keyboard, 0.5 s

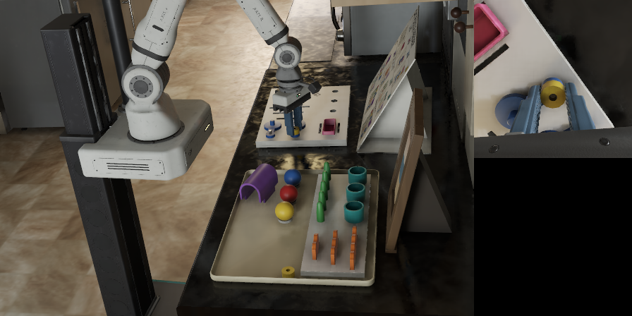R 57 893 1773, 0 100 0, -65 0 -76, 26. Base. Camera 939, -5 48 88, 99 11 0

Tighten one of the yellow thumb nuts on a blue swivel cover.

> e56 x25
